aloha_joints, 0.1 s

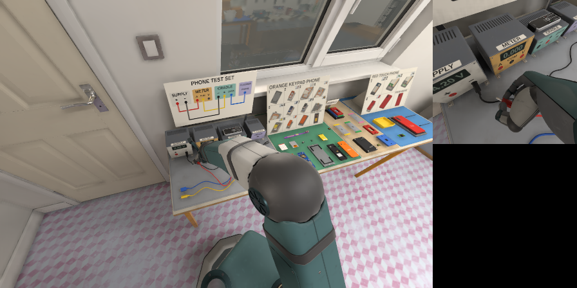R joints -75 35 103 18 85, 184 583 41, -51 42 -75, 85 9 -52, 2, tips 18 34 107, 19 56 108, 7 45 62. Torso joints 473. Base. Head 46 52. Camera -8 227 696, 43 44 -79, 72 -70 0
[-1.302, 0.613, 1.800, 0.313, 1.479, 0.02, 0.018, 0.034, 0.107, 0.019, 0.056, 0.108, 0.007, 0.045, 0.062, 0.473, 0.000, 0.000, 0.000, 0.802, 0.909]

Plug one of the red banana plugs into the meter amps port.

[-1.318, 0.602, 1.835, 0.241, 1.343, 0.00, 0.018, 0.039, 0.105, 0.019, 0.052, 0.105, 0.007, 0.044, 0.063, 0.473, 0.000, 0.000, 0.000, 0.802, 0.909]
